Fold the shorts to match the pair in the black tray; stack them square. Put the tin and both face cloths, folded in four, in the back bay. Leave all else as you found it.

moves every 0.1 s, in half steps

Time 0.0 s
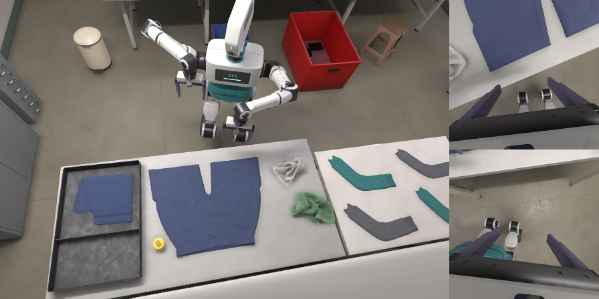C563 R470809488500600500401500510128e418744542 L534824430500600500401500510128e597767469

hold
R500496500 L500496500
R500484500e500484500 L500486500e500484500
R500470500e500468500 L500470500e500468500
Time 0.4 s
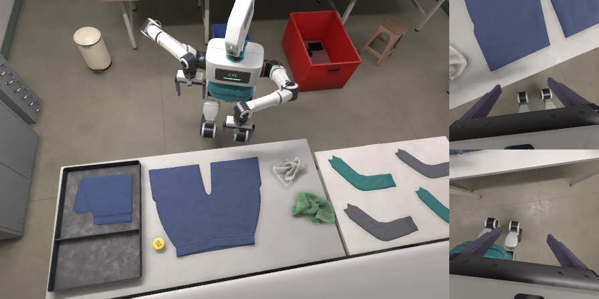C563 R470806488500600500401500510128e418743542 L534821430500600500401500510128e597766469

R500460500e500460500 L500458500e500460500
R500450500e502458501 L500450500e499456502
R500450500e502458501 L500450500e499456502
R500458500e500460500 L500456500e500460500
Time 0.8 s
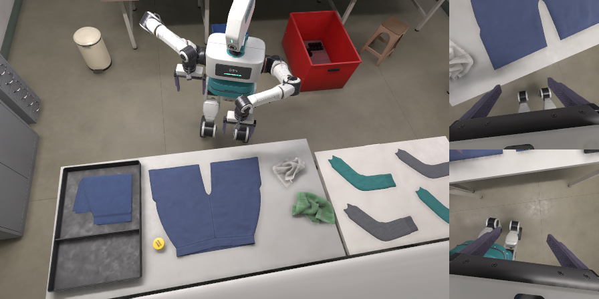C563 R470796488500600500401500510128e418734542 L534810430500600500401500510128e597756470

R500462500e500460500 L500462500e500462500
R500462500e500460500 L500464500e500462500
R500460500e500460500 L500462500e500460500
R500460500e500460500 L500460500e500460500
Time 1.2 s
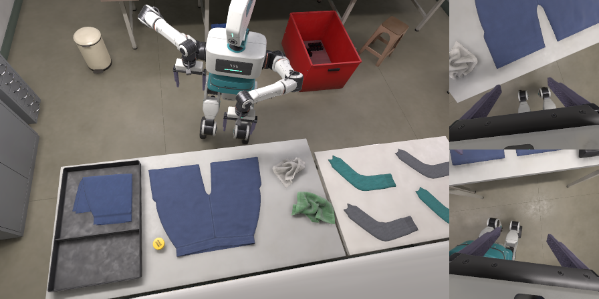C563 R470787488500600500401500510128e418725543 L534802430500600500401500510128e597747470

R500462500e500460500 L500460500e500460500
R500464500e498460499 L500462500e500462500
R500468500e498462499 L500468500e501462498
R500478500e497468497 L500480500e504470498
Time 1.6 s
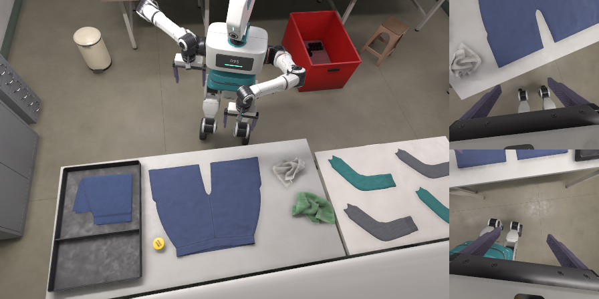C563 R470779488500600500401500510128e418716542 L534794430500600500401500510128e597739470

hold
hold
hold
hold
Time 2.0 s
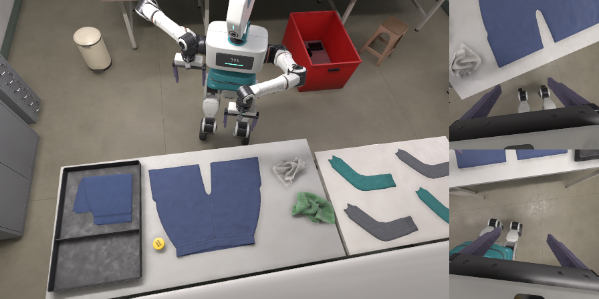C563 R470779488500600500401500510128e418714542 L534794430500600500401500510128e597737469

hold
L507508485496498499494
L515520469490494500482
L527532452484492500500
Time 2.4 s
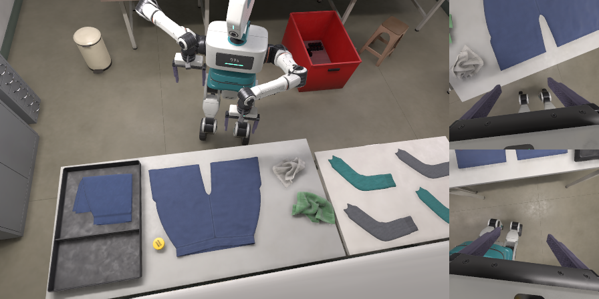C563 R470779488500600500401500510128e418714542 L536797426500600495400501507120e598738469

L533538441482490500470
L537542437480490499500
L536542434477490499487
L536542434477490499500
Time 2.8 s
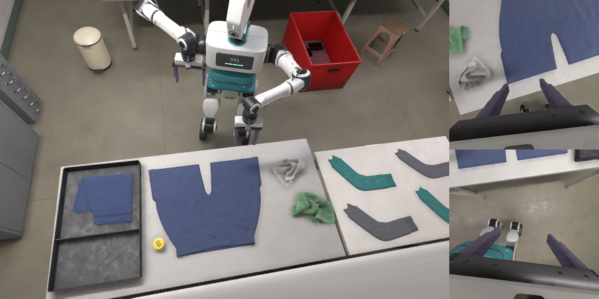C563 R470779488500600500401500510128e418714542 L544806412502598479400502500085e604742468

L536542434477488499488
L536542434477488499500
L536540434479490501488
L537540437480490499500
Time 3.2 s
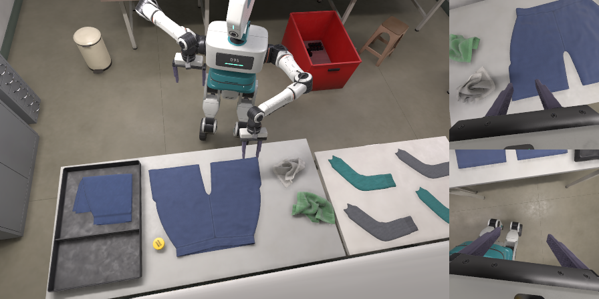C563 R470779488500600500401500510128e418714542 L552815397504593464400501491061e608746467

L535538438480488499494
L528532450482490500500e503510497
L519522464487494500500e503506500
L510510482493498499500
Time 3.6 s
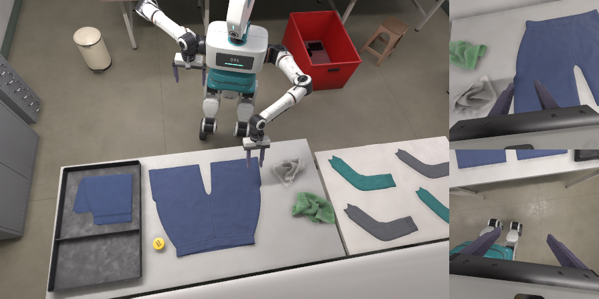C563 R470779488500600500401500510128e418714542 L558822387507589454401500485055e609750467

hold
hold
hold
hold
R501500498500504497500
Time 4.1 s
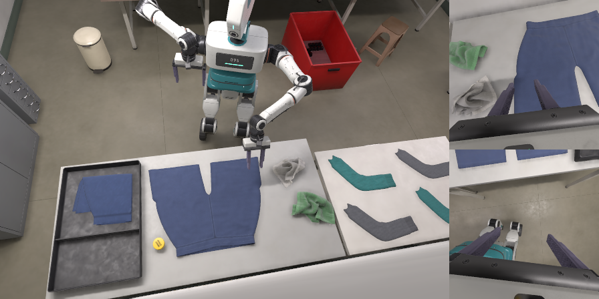C563 R470779488500600500401500511128e418714542 L558822387507588454401500485055e609750466

R501500498499508494500
R503498500499514492500
R505498497497520487500e493504521
R507496495497524482500
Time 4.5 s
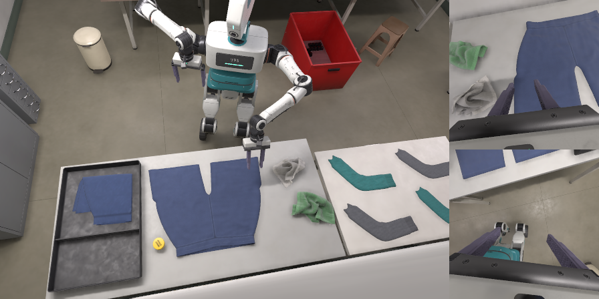C563 R471778487508600498403508523128e416716545 L558822387507588454401500485055e609750466

R509494495497530479500e486512527
R511492493498536475500e486514530
R513490490499540470500e482518534
R514486486501544464500e479524535
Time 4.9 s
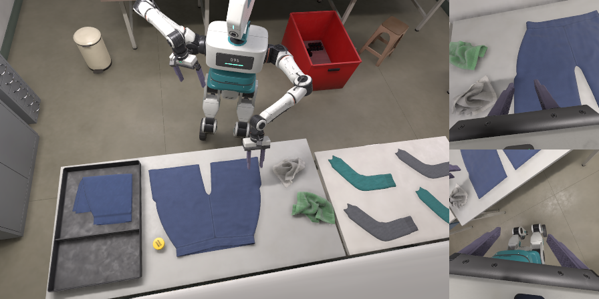C563 R473776485528596492417528549128e413719551 L558822387507588454401500485055e609750466

R516480484502548460500e478528536
R517474480506550455500e475534537
R518468476508552450500e474540535
R516460471512556445500e474546535
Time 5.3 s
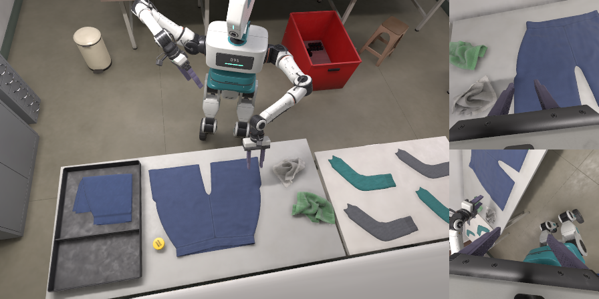C563 R477770480555581479457548577128e407727559 L558822387507588454401500485055e609750466

R515454469516556440500e473550532
R512446466518554434500e473556530
R508442462523550428500e472562524
R502438460530546423500e473564514
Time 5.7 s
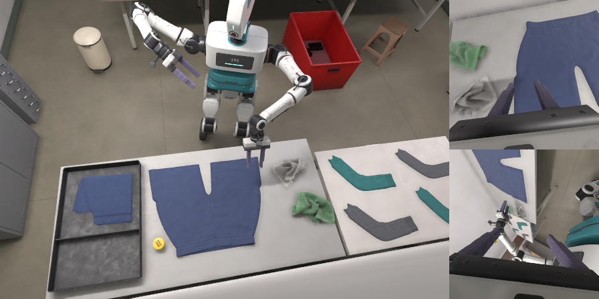C563 R479758473578550463517540590128e401739566 L558822387507588454401500485055e609750466

R497436459536544421500e475566508
R494436457542538418500e476568501
R490438456546532413500e479570491
R485444452551524413500e480570483
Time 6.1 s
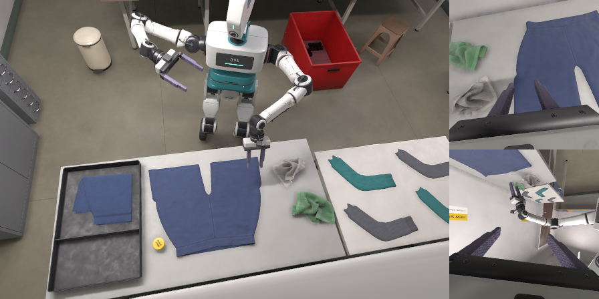C563 R477744463586510450551485585128e396754566 L558822387507588454401500485055e609750466

R488452449557518412500e483568470
R492464444561512413500e486558463 L501500498
R499476445563504414500e488550454
R506490443566498420500e494546448
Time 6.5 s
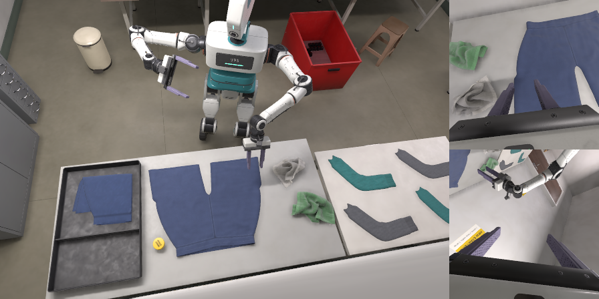C563 R476737451579481442524422558128e393767558 L558822387507588454401500485055e609750466

R517502442569494425500e497540441 Le499498502
R531516440573492428500e498530436
R544528443575488435500e503518433
R554546446577488441500e506508433
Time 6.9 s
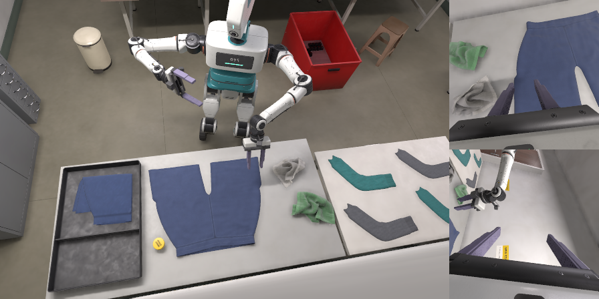C563 R484741438572476435473404506128e393774544 L558822387507588454401500485055e609749466

R564556454578490450500
R572568463577490457500
R573578472575492463500
R571588480574496470500e518474440 Le499500502
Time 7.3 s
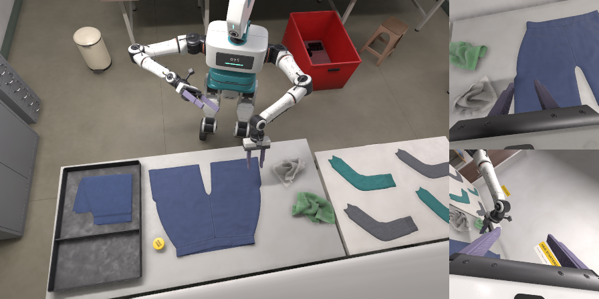C563 R500757430571493430446430453128e396773529 L558822387507588454401500485055e609749466

R564594488572500479500e520460447
R555598496570506485500e522456451 Le503504500
R544602503566510489500e525454453
R529602506561514496500e525452461
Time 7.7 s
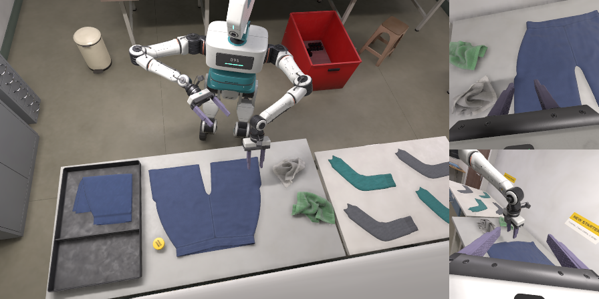C563 R511779429568521430437469429128e401765518 L558822387507588454401500485055e609750466

R514598509555518499500e525450466
R501592511550522502500e527448470
R488586511545524506500e525452476
R477578512538524508500e525454482
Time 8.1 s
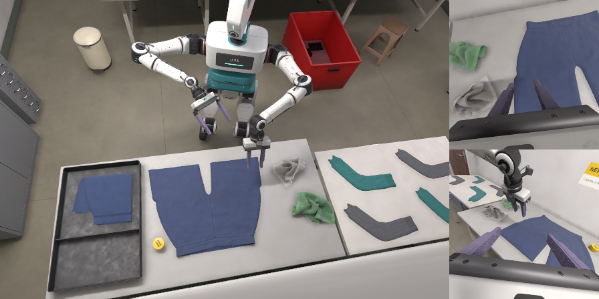C563 R510799432555548432425493434128e406755511 L558822387507588454401500485055e609750466

R470568511532524508500e521458487
R464558512528526507500e522460489
R463550511524524509500e520462491
R464540509519522508500e519468492
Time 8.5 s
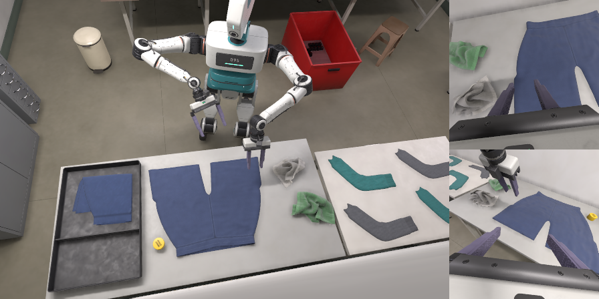C563 R502811434539564434414500449128e410746509 L558822387507588454401500485055e609750466

R468532507515520507500e515474494
R472524506511516506500e513480497
R478516505506512505500e510484498
R485510503505506504500e506488499
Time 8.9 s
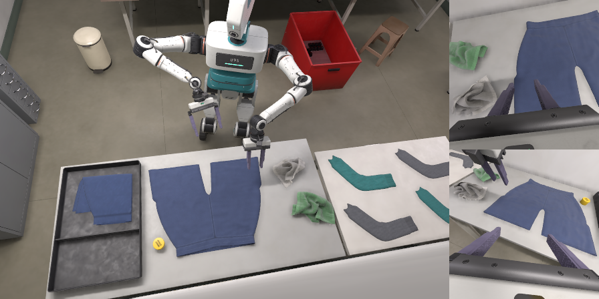C563 R496816435529570435409500459128e413742508 L558822387507588454401500485055e609750466

R493506502503502503500e503494500
Re503498500
R500500500
hold
hold
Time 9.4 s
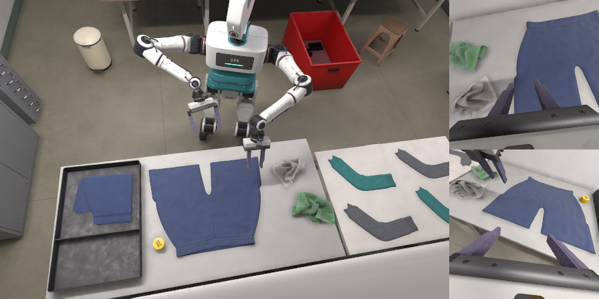C563 R496817436528571435409499459128e413741508 L558822387507588454401500485055e609750467

B502500500
B510500500
B522500500
B535500500
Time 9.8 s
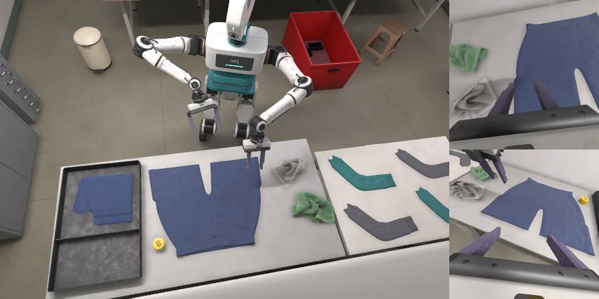C563 R495816431528570435409499459128e413741504 L557821383507588454401500485055e609750462

B545500500
B553500500
B558500500
B562500500
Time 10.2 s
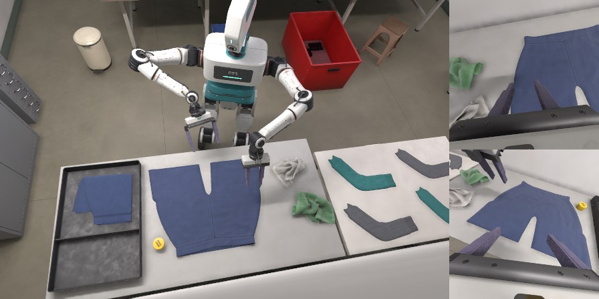C563 R493817409528571435409499459128e410741481 L555822360507588454401500485055e606750440

B563500499
B561500499
B557500500
B551500500
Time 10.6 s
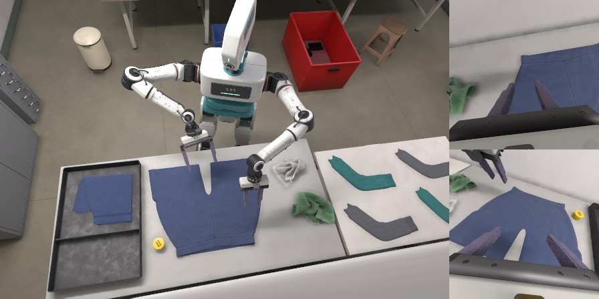C563 R490817381528571435409499459128e408741454 L552822333507588454401500485055e603750412

B542500500
B532500500
B520500500
B508500500
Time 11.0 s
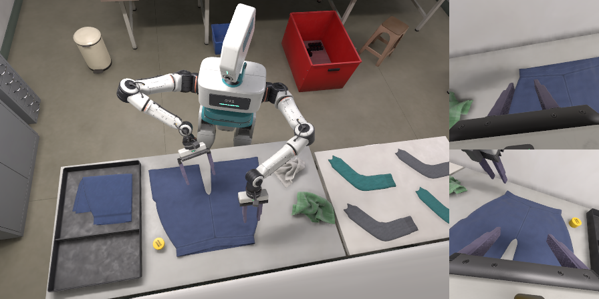C563 R488817366528571435409500459128e406741440 L550822318507589454401500485055e602750397

hold
hold
hold
hold
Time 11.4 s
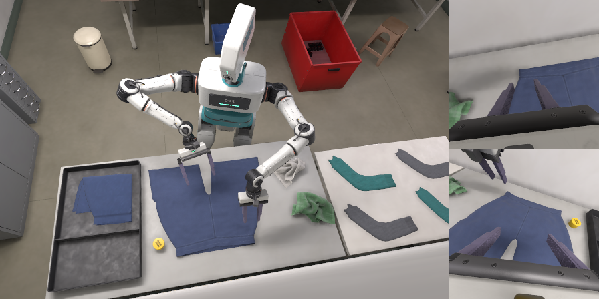C563 R488817367528571435409499459128e406741440 L550822318507588454401500485055e602750398

hold
hold
R512500510502496501496
R526502522503494503488
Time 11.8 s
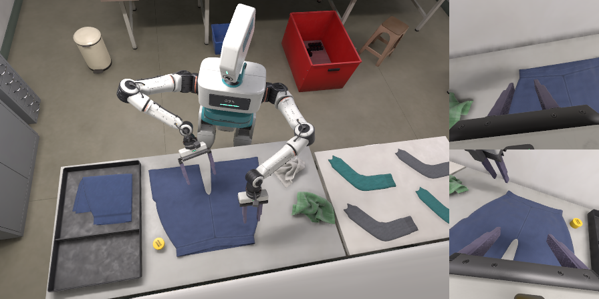C563 R490817368529571436409499458128e406740439 L550822318507588454401500485055e602750397

R543502533506490505500
R555506543509486505478
R563506549509482505500e543472476
R566508552511482506490e548470473
